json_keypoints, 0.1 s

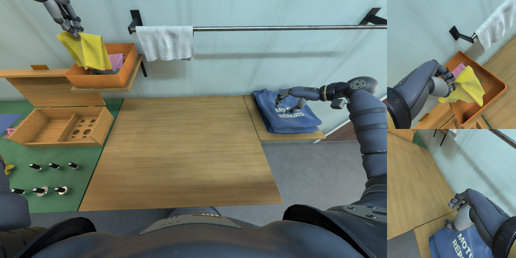R 534 -443 1022, 11 17 -98, 73 65 20, 36, tips 15 21 125, 21 72 126, 4 72 125, -12 73 122, -28 75 110. L 672 377 1283, 5 -2 -100, -97 25 -5, 1, tips 16 -42 123, 20 -58 126, 4 -56 125, -13 -52 122, -28 -53 109. Base. Head -3 54. Camera 123 -4 1455, 58 -3 -81, -5 -100 0
{"right": {"points": [520.5, -463.6, 1139.0, 513.8, -461.5, 1016.0, 554.7, -425.1, 1027.1], "thumb": [15.3, 21.4, 124.5], "index": [21.1, 72.1, 125.7], "middle": [3.8, 72.4, 125.3], "ring": [-12.4, 72.9, 121.8], "little": [-27.8, 74.7, 109.6]}, "left": {"points": [666.4, 378.5, 1402.7, 662.5, 379.2, 1282.3, 682.3, 374.1, 1283.4], "thumb": [15.6, -41.7, 123.0], "index": [20.4, -58.2, 125.8], "middle": [3.9, -56.2, 125.0], "ring": [-12.6, -52.2, 122.3], "little": [-27.9, -53.2, 109.4]}, "base": [0.0, 0.0, 0.000], "head": [-0.049, 0.951]}

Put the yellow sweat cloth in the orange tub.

{"right": {"points": [520.5, -463.8, 1138.9, 513.7, -461.7, 1015.9, 554.8, -425.1, 1027.1], "thumb": [15.4, 21.2, 124.5], "little": [-27.7, 74.9, 109.6]}, "left": {"points": [678.3, 377.9, 1387.6, 671.5, 379.8, 1267.4, 691.0, 374.8, 1267.9], "thumb": [17.2, -54.9, 117.9], "index": [20.0, -47.2, 121.9], "middle": [4.3, -52.8, 123.7], "ring": [-12.5, -51.3, 122.0], "little": [-27.8, -54.0, 109.4]}, "base": [-0.1, 0.0, 0.000], "head": [-0.048, 0.951]}
